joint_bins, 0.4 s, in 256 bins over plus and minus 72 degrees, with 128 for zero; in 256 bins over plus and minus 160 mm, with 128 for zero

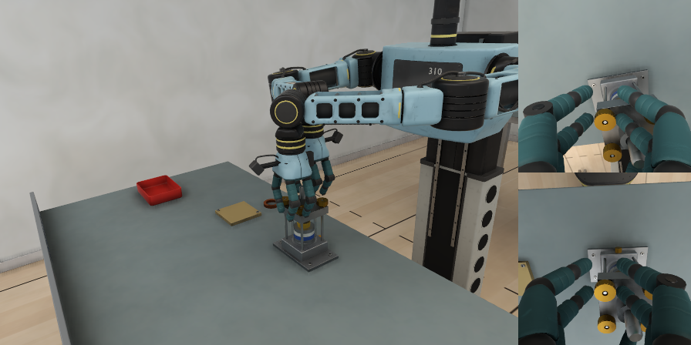R joints 84 20 -82 90 -96 95 161, 474 -33 143, 0 0 -100, 4 100 0, 26, tips 19 -21 131, 19 21 131, -19 21 131, -19 -21 131. L joints 91 5 -91 53 -89 90 -53, 572 24 143, 0 1 -100, -19 -98 -1, 26, tips 19 21 131, 19 -21 131, -19 -21 131, -19 21 131. Torso joints 715. Base. Camera 1025 622 530, -49 -79 -37, -83 55 -6

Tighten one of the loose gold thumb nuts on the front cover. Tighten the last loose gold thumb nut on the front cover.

129 132 127 128 130 127 47 60 128 128 128 128 128 128 128 128 128 128 128 128 128 135 128 137 128 127 213 59 128 128 128 128 128 128 128 128 128 128 128 128 128 128 128 128
